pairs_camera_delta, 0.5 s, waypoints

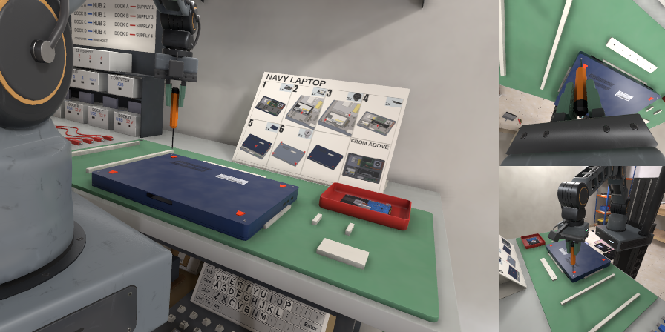R -179 -157 801, -12 96 27, 98 6 21, 18. Base. Camera 257, 12 -96 -27

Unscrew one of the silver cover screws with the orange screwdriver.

position x=+5 y=+0 z=+0 rotation rx=+4.0 ry=-33.3 rz=-9.4 grip=-9 | base forward=+0 left=+0 turn_left=+0.0
